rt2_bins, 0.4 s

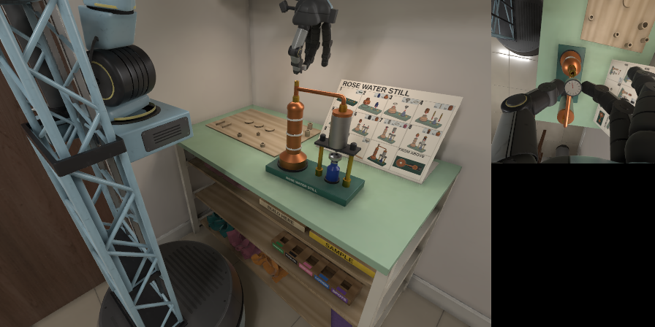R 492 -274 1139, 2 18 -98, 100 6 3, 25, tips 0 -26 175, 30 94 176, 0 23 177, -30 94 176. Base. Camera -203 -708 1285, 60 61 -52, 69 -73 -5

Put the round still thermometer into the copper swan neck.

0 128 134 121 128 128 128 238 128 128 128 128 128 128 128 128 128 128 128 128 128 128 128
